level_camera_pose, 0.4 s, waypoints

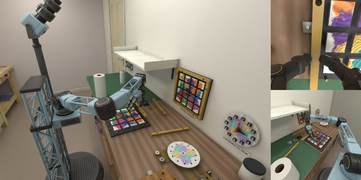R 38 692 1145, -3 100 -1, -91 -3 -40, 14, tips 0 -21 175, 30 107 171, 0 17 178, -30 95 177. Base. Camera 1734, 0 42 91, 100 -1 0
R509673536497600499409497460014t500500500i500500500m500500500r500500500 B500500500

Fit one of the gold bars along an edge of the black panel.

R514673525498600500409498460000t500507498i500502499m500490496
